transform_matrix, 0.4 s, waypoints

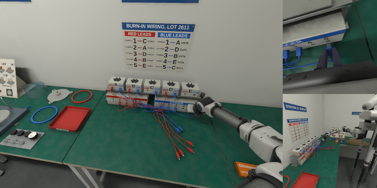R 863 -248 46, 55 0 -83, -2 -100 -1, 16. Base. Head 7 39. Camera 255 11 658, 77 10 -63, 13 -99 0
matrix: 0.832 -0.020 0.554 0.863 -0.021 -1.000 -0.003 -0.248 0.554 -0.009 -0.833 0.046; gripper: 0.016
base: 0.000 0.000 0.000
head: 0.126 0.675

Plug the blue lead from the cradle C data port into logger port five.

matrix: 0.837 -0.028 0.547 0.867 -0.028 -1.000 -0.009 -0.248 0.547 -0.008 -0.837 0.045; gripper: 0.000
